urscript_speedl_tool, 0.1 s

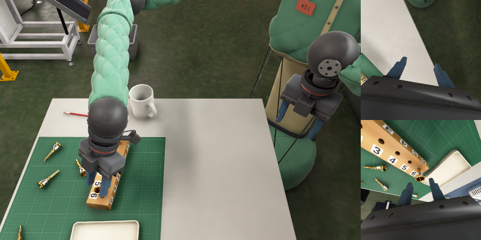R -215 655 326, -27 91 -33, 77 0 -64, 42. L 280 541 431, -2 100 0, 77 1 -64, 71. Camera 753, -1 77 64, 100 1 0

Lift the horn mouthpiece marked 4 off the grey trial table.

speedl(in_tool([-0.003, -0.021, -0.024, 0.07, 0.05, 0.31]), a=5) # right
rq_move(159) # right
speedl(in_tool([-0.147, -0.154, -0.009, 0.17, -0.19, -0.01]), a=5) # left
rq_move(158) # left
